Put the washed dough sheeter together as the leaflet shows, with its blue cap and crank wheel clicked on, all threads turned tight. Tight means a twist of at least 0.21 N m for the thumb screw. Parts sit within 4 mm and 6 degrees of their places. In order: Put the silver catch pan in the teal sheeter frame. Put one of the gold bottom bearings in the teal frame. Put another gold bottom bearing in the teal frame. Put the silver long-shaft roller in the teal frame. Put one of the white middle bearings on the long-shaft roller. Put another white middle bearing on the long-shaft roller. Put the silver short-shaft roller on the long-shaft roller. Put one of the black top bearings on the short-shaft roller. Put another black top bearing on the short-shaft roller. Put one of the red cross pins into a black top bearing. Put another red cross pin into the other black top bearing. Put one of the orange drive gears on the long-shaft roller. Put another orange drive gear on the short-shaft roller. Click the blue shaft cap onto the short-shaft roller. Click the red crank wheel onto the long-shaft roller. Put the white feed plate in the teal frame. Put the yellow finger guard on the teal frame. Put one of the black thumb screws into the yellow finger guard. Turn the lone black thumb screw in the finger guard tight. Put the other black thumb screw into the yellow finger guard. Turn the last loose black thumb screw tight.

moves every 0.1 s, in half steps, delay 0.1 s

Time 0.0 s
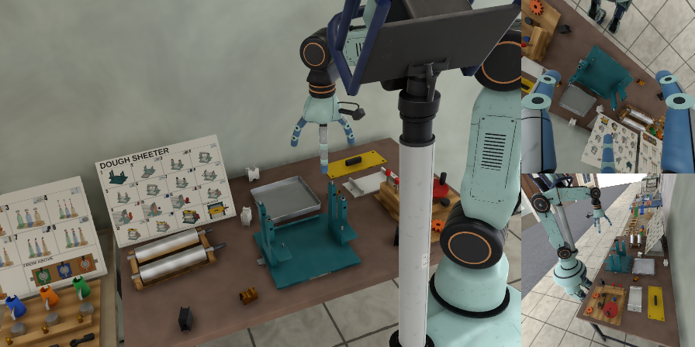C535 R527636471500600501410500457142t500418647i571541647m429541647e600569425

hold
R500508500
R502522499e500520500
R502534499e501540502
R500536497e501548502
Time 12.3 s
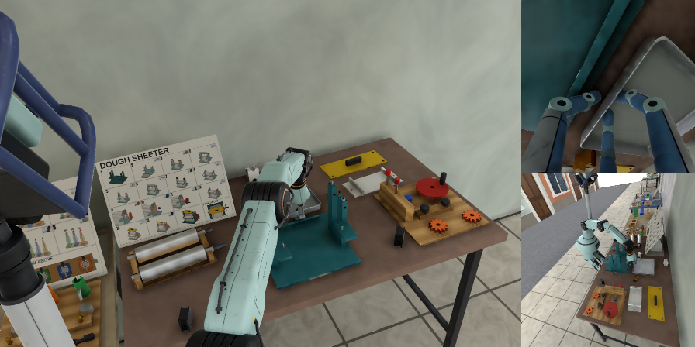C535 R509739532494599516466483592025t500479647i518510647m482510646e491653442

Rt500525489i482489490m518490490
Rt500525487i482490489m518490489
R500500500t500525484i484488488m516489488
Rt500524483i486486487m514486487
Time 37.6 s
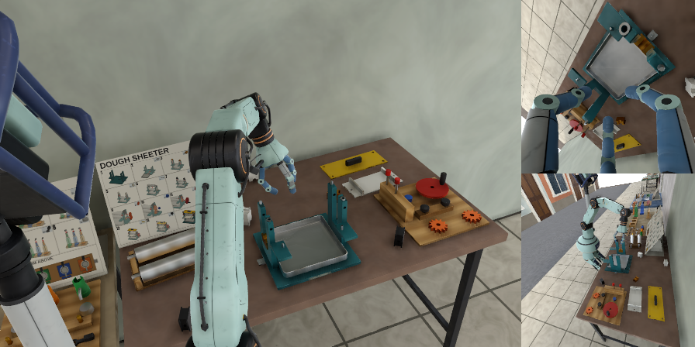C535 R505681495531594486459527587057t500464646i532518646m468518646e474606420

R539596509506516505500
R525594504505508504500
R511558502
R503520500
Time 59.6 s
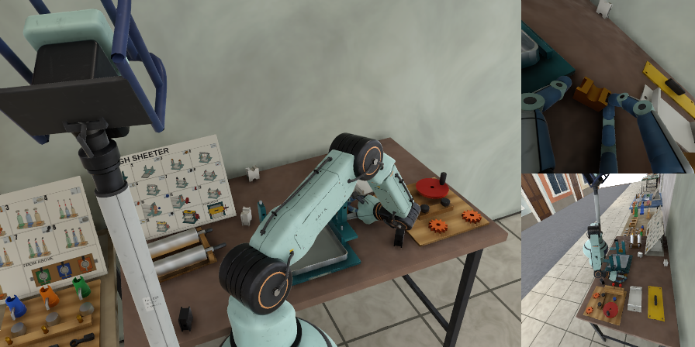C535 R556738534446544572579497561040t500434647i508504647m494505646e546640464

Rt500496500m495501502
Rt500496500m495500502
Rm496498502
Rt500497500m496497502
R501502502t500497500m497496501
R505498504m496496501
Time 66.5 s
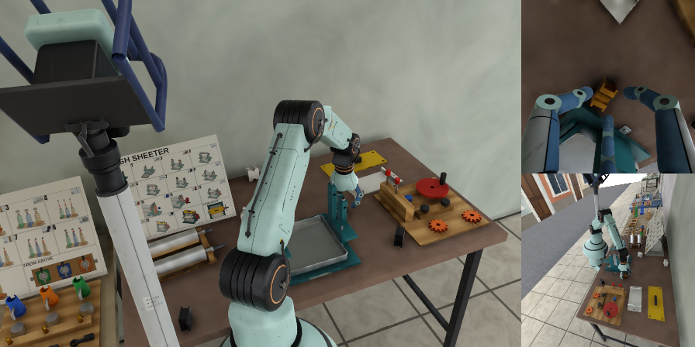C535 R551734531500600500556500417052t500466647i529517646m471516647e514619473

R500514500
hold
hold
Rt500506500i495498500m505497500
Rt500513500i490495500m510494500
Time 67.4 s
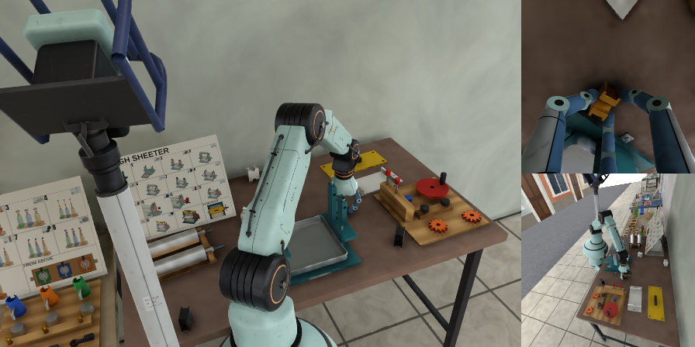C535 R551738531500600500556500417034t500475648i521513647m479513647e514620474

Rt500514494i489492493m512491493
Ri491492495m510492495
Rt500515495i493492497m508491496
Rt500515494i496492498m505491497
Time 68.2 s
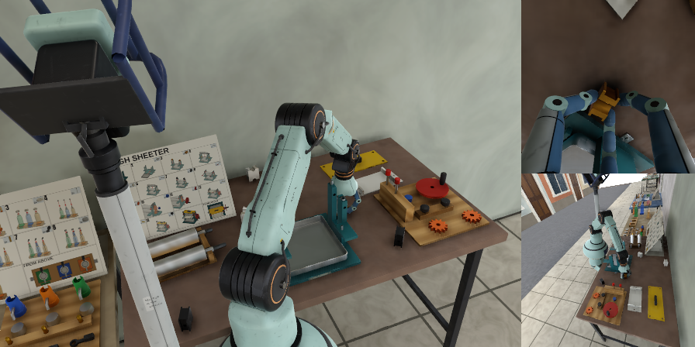C535 R551738531500600500556500417026t500475646i515512644m485511644e514620474

R500476500i498490497m503489496
R502454503500498500500
R512440523500496500500
R523436545500492500500
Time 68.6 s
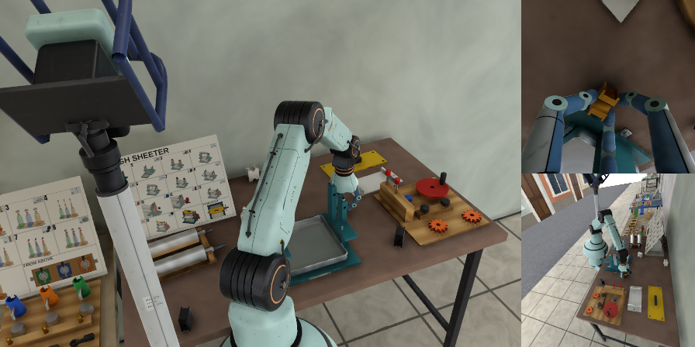C535 R551735531500600500556500417026t500475646i515511644m485511644e513618473

R526430550500480500500i499491498m502489497
R526426540500470500500
R519426523500466500500
R511432509501464502500i500490498m501489497
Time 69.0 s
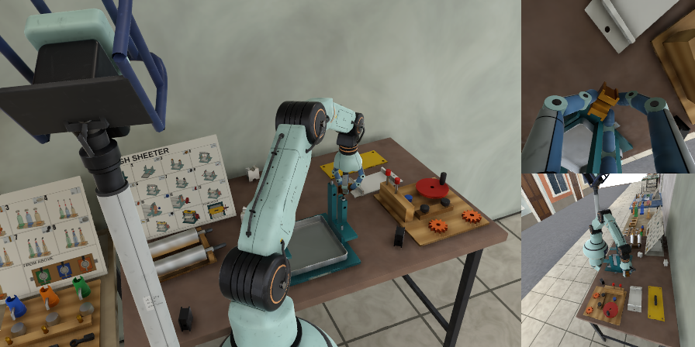C535 R556718540500600500567500426026t500475646i516511644m484510644e515619473

R506434498501464502500
R503438490500464500500
R500440486500464500500
R497444482500464500500
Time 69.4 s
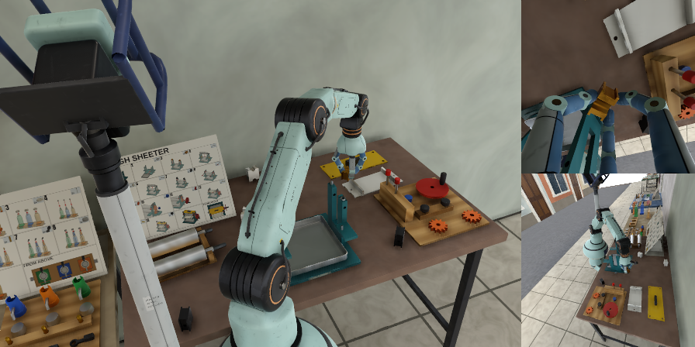C535 R558705541500600500583500444026t500474647i516510644m484510644e514615470

R496446478500464500500
R496446474500464500500
R492450469498466501500
R490454465498466501500
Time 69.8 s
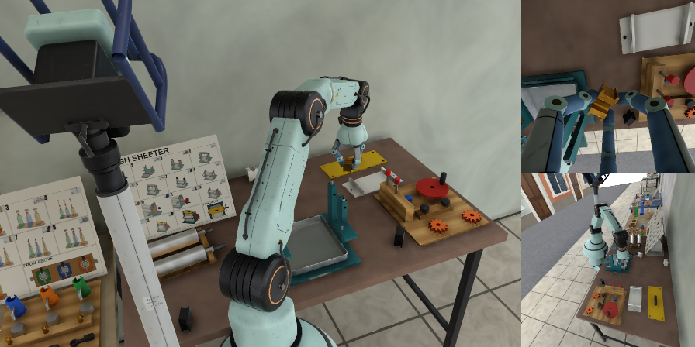C535 R557692536500600501596500473026t500474647i516510644m484510644e512607464

R488456462500464500500
R485458459500464500500
R482464451500464500500
R479470444498464501500
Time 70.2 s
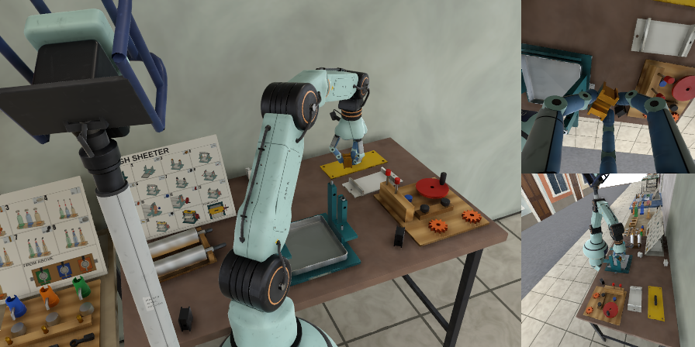C535 R555682528500600501600500499026t500474647i516510644m484510644e508599457

R474482433498466501500
R467494423500468500500
R464512422500476500500t500516493i500490498m501490498
R467526433498486501500
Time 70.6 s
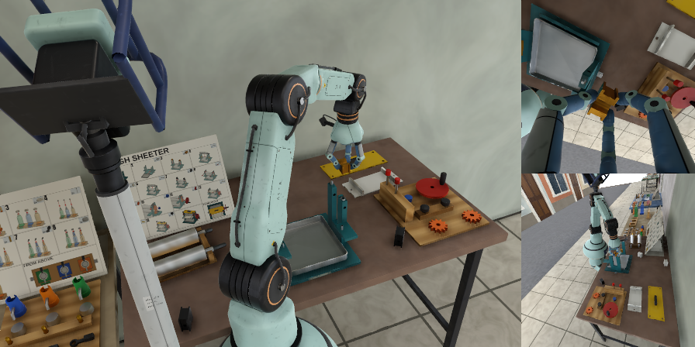C535 R549679513500600501597500525026t500474647i516510644m484510644e500590445

R479526456498492501500
R488514477
hold
R499500498
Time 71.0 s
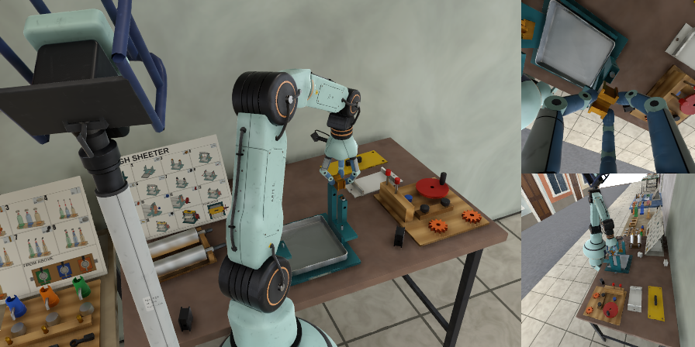C535 R544684503500600501595500532027t500474647i516510644m484510645e496586439

hold
hold
hold
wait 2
R499500498497500502500
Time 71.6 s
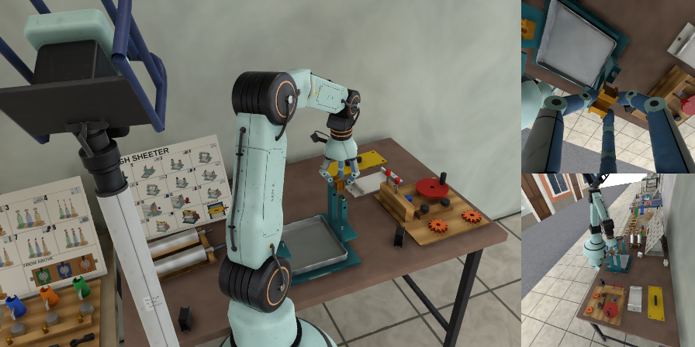C535 R544684503500600500595500532027t500474647i516510644m484510645e496586439

R497502500495500503500
R497510500
R499516498
R500516500
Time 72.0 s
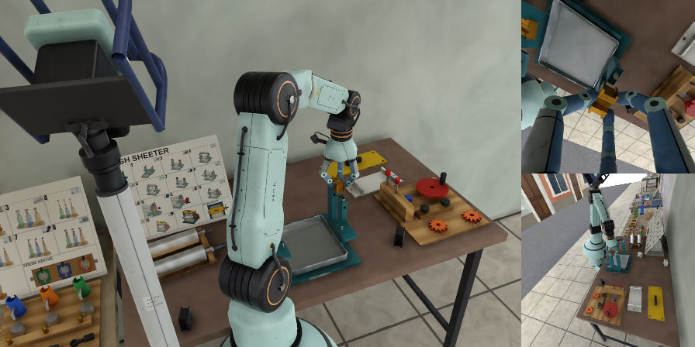C535 R543686502498600498595502532027t500474647i516510644m484510645e497586440

R500516500
R500518500
R500522500
R500530500
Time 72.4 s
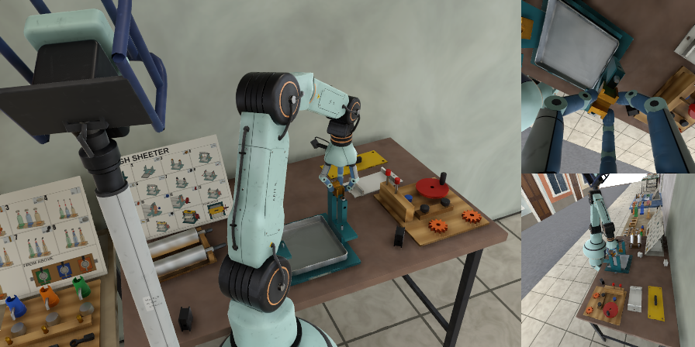C535 R543690502498600498595502532027t500474647i516510644m484510645e497587442

R499538498
R500546500501502502500
R500550500501502504500
R502544499496500515500
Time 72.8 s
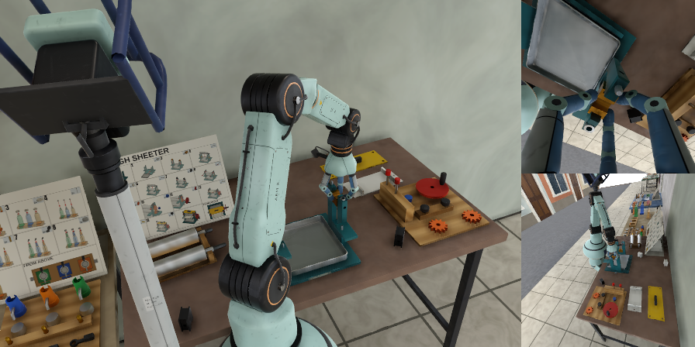C535 R543699502497600498595503531027t500474647i516510644m484510645e499589445

R503534500493500527500
R504528502490500534500
R503526500488500535500
R503530500487500537500t500515494i491494495m509494494
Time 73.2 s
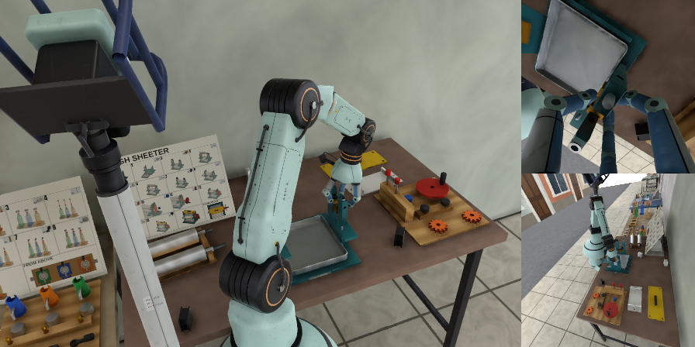C535 R544706503478597493592523531027t500473647i516510644m484510644e508596452

R501534502488500538500
R503534500490500537500
R504532502488500535500
R504534502487500537500
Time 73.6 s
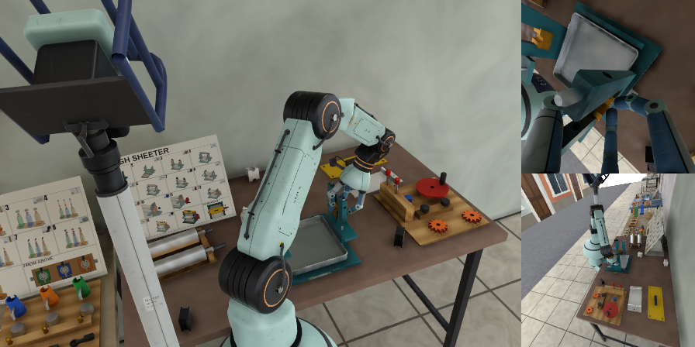C535 R544712502456589486584546528024t500473647i511513642m490512641e520608460

R504538502488500535500i499492499m503492499
R500536500492500523500t500512496
R494532499497500512500t500500502i505498503m496498503
R493526497t500497503i506500504m494500504
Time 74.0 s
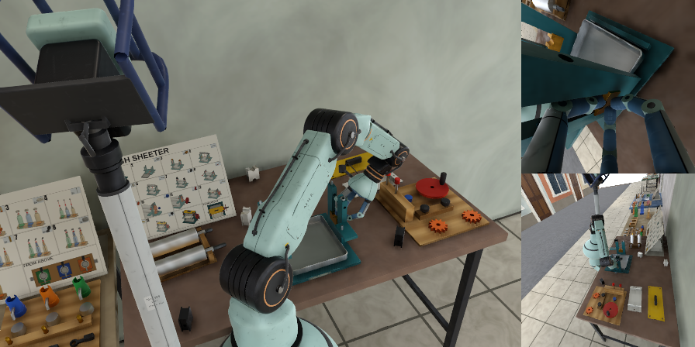C535 R545719503438575479571566524007t500487642i508508641m493508640e531623466

R493524497t500498502m495499503
Ri504498503m496498503
Ri502498501
Rm498498501
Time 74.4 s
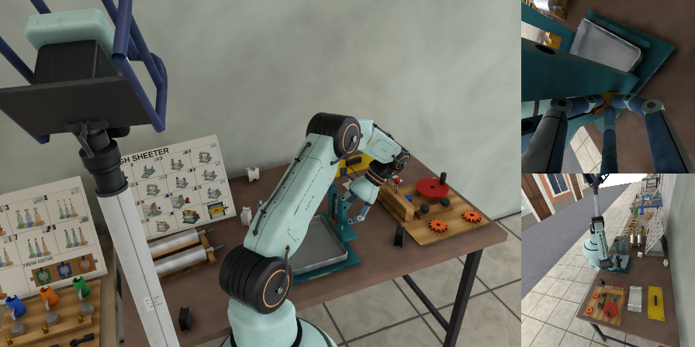C535 R545722503436574479570567524013t500484644i511510643m490509643e533626467

hold
R490514497
Rt500496501i506500501m493500502
Rt500487502i514505503m485505503
Rt500482503i519508504m479509504
Rt500484502i518507503m481508503
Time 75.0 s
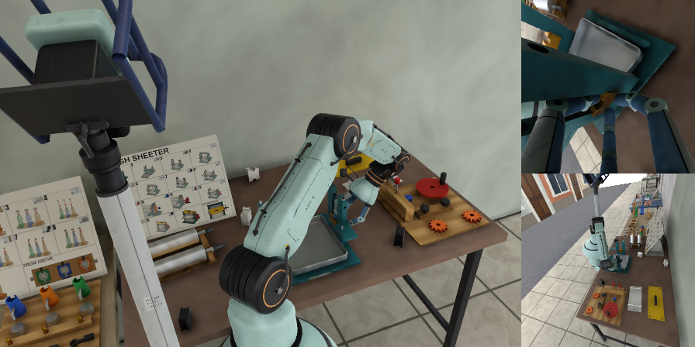C535 R545722503436574479570567524022t500479645i515511644m487511644e533627467

Rt500488501
Rt500495500i504502500m496502500
R500498500t500500499
Rt500502500
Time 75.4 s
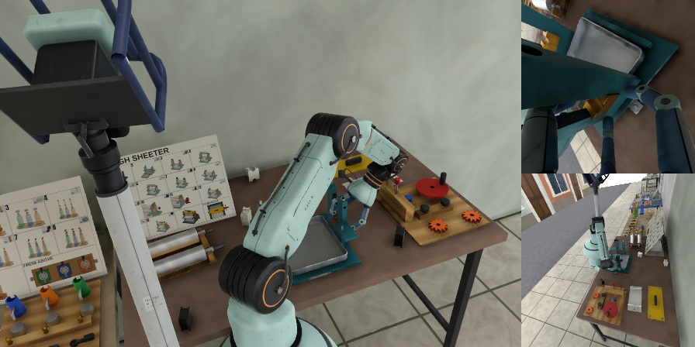C535 R544723503436574479570567524058t500462647i532518647m469518647e532626468

Rt500502500
hold
hold
R510480503t500494500i505503500m495503500
R520456508t500482500i515509500m485509500
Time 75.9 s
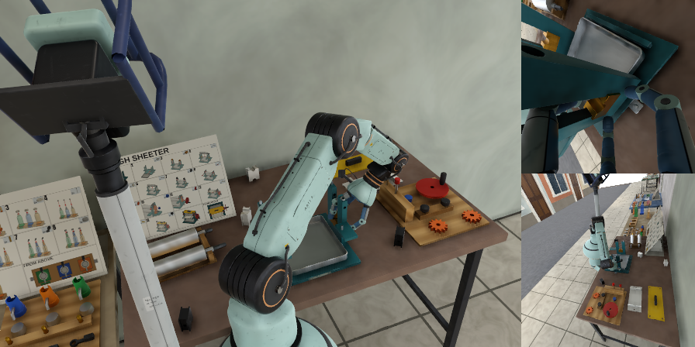C535 R544723503436574479570567524057t500464647i532518647m468518647e532626468

R537442513t500482500i515509500m485509500
R545436515
R529422509t500496500
R506406501m498501500
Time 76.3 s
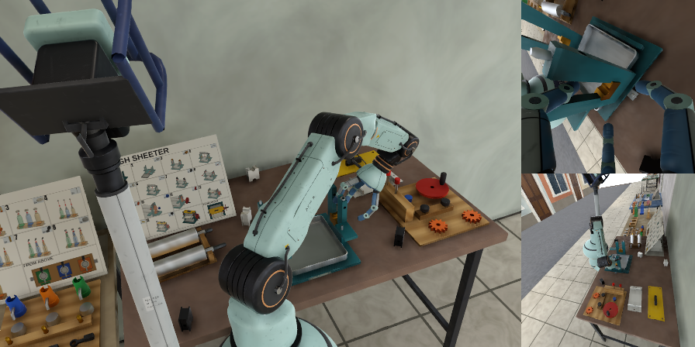C535 R551711505437574479570567524091t500446647i546526647m454527647e534625466

R489396495499498498500
R479394495499496498500
R470398499500492497500
R462402502499490496500
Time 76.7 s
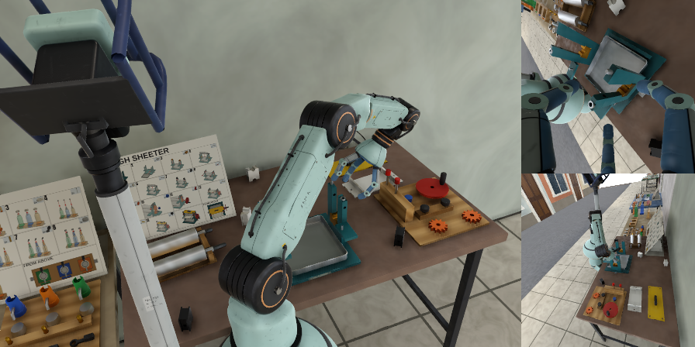C535 R550690504438575478571566525094t500445647i547527647m453528647e529615461

R449410507498488494500
R435418512498484494500
R422432514500480493500
R410450518500476490500
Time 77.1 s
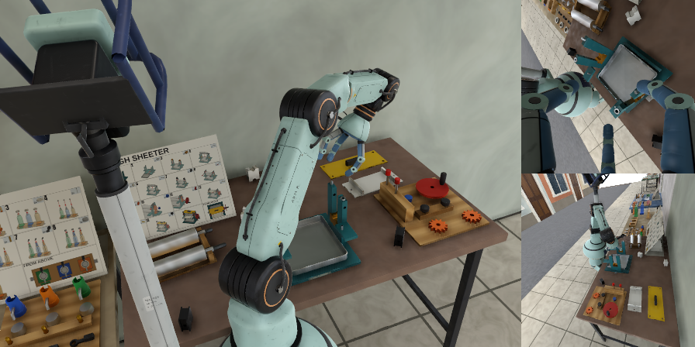C535 R537668506445578471571562533094t500445647i547527647m453528647e518605458

R400470518502472489500
R396488516503470488500
R392502511505470487500
R393512508506470488500
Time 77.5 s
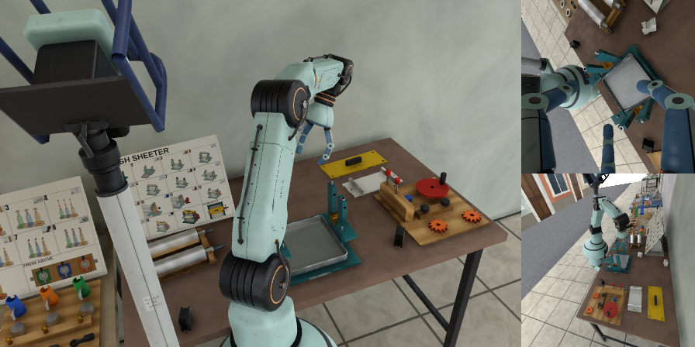C535 R515663509460584462568554549094t500445647i547527647m453528647e503598457

R395522504507470490500
R397530500509470491500
R399534496510470490500
R399538493511468492500
